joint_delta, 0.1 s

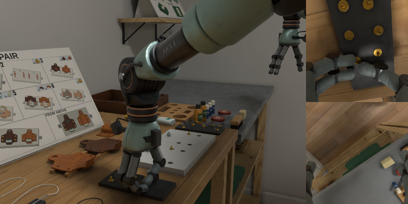R joints 25 0 82 0 -107 -90, 545 -237 180, 0 0 -100, 0 100 0, 126, tips 0 -75 146, 12 74 147, -12 74 147. L joints -22 45 83 47 -63 104, 284 511 9, 0 0 -100, 33 -94 0, 3, tips 0 10 129, 12 -10 131, -12 -10 131. Torso joints 917. Base. Camera -247 785 326, 85 -48 -22, -49 -87 0

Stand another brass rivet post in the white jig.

L501499498500500499497t500495500i500505500m500505500 B500500500
